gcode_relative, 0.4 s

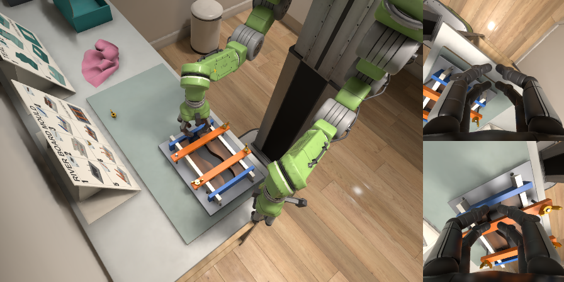R 439 -84 933, -1 1 -100, -91 42 1, 13, tips 19 -14 146, 18 14 146, -18 14 147, -18 -14 146. L 460 270 949, 1 -1 -100, 78 63 0, 5, tips 18 11 147, 18 -11 147, -18 -11 146, -18 11 147. Base. Camera 794 357 1789, -37 -37 -85, -78 62 7

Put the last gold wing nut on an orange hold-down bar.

T1 G91 G1 X57.7 Y-91.5 Z-16.6 A0.0 B0.0 C7.7 S12.7
T2 G91 G1 X0.0 Y0.0 Z0.0 A0.0 B0.0 C0.0 S5.8
